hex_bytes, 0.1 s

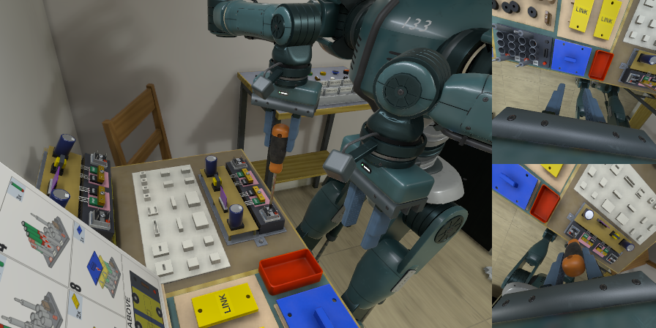R 83 312 542, 0 100 1, -93 0 36, 32. L 178 319 328, 0 100 0, -35 0 94, 34. Base. Camera 534, 4 56 83, 100 -6 0

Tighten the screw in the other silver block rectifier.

8008008007FC80259BD1E800800800800800800AFC800800800
